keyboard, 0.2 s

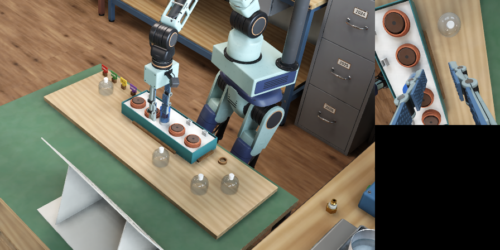R -2 1061 1366, 0 100 0, -70 0 -71, 43. Base. Camera 1230, 5 63 77, 100 -9 0

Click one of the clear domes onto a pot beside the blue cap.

> d8 f13 s39
